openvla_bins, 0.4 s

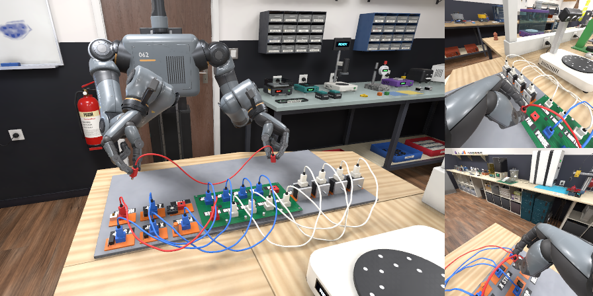R -209 45 585, 38 92 -1, -83 33 -45, 0, tips 9 37 122, 24 56 124, 6 45 63, -14 43 56. L 156 20 767, -14 97 -20, -99 -14 0, 0, tips 14 -35 124, 24 -58 125, 6 -45 63, -14 -43 56. Base. Camera 444, -1 -91 -41

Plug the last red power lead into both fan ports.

142 134 96 115 179 119 0 129 121 132 129 135 133 128 128 128 128 128 128 124 158 125 103 89 129 0 128 128 128 128 128 128 128 128 128 128 128 128 128 128 128
